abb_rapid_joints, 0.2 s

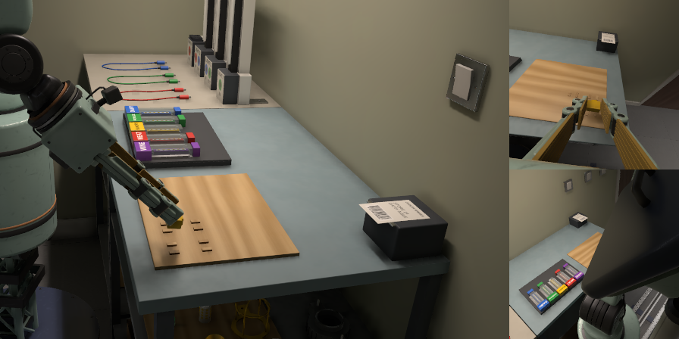R joints 152 35 129 84 43 -158, -409 -496 963, 21 -66 -73, -95 -32 1, 35. Torso joints 113. Base. Camera -1278 -624 1438, 91 -2 -41, 2 -100 9
MoveAbsJ [151.7,34.9,129.4,83.5,43.0,-157.8], vmax, fine, tool0;
g_MoveTo 34.6;
Set_torso [112.9];
Set_base [0.0,0.0,0.0];

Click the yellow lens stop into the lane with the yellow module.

MoveAbsJ [145.3,29.5,132.7,79.7,34.5,-148.5], vmax, fine, tool0;
g_MoveTo 0.0;
